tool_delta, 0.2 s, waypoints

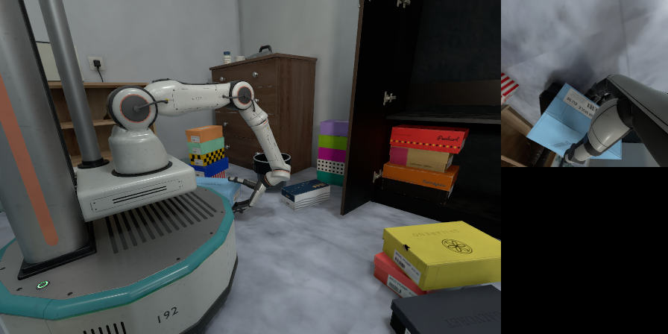R -114 482 1074, -97 0 24, 0 100 0, 128, tips 21 -8 176, 30 141 178, 6 141 178, -18 141 172, -38 136 151. Base. Camera 614, -1 31 95, 100 4 0

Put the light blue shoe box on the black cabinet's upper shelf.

R500500522500501500499i501500500m500500500r500500500l499504498
